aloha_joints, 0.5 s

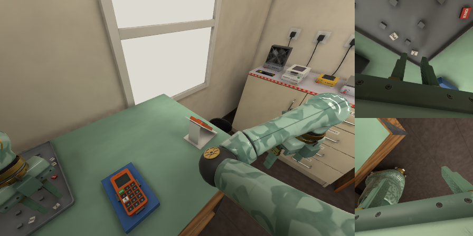R joints 73 -21 67 120 50 149 29, 402 -424 47, 0 0 -100, 2 -100 0, 110. L joints 75 66 -65 117 127 -110 -40, 430 286 40, -12 -18 -98, 83 -56 0, 29. Torso joints 218. Base. Camera 204 -18 461, 75 -17 -63, -21 -98 0
[1.301, 1.159, -1.136, 2.042, 2.212, -1.915, -0.705, 0.26, 1.280, -0.366, 1.162, 2.097, 0.864, 2.593, 0.509, 1.00, 0.218, 0.000, 0.000, 0.000]

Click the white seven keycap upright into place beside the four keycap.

[1.322, 1.135, -1.189, 2.167, 2.022, -1.983, -0.527, 0.26, 1.280, -0.366, 1.162, 2.098, 0.864, 2.593, 0.508, 1.00, 0.218, 0.000, 0.000, 0.000]
